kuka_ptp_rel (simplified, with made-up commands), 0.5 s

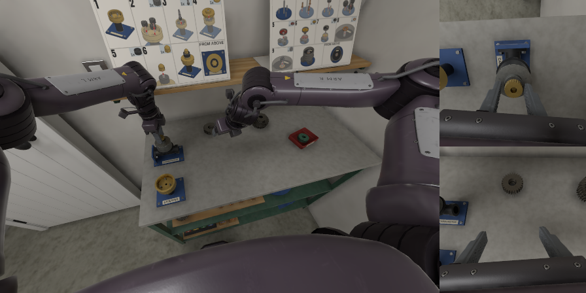R joints 106 44 -103 115 -67 -19 -31, 543 -129 1070, 52 9 -85, 18 -98 0, 88. L joints 108 13 -128 61 -67 31 44, 621 152 1011, 0 0 -100, 100 -9 0, 38. Torso joints 791. Base. Head -12 51. Camera 132 -17 1496, 61 -13 -78, -21 -98 0

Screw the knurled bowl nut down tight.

R: PTP_REL {A1 -0.10, A2 0.04, A3 -0.07, A4 -0.02, A5 0.13, A6 -0.10, A7 -0.10}
L: PTP_REL {A1 -3.98, A2 1.39, A3 8.34, A4 -2.99, A5 -6.53, A6 -6.40, A7 54.40}
SET_torso({t1 0.9})
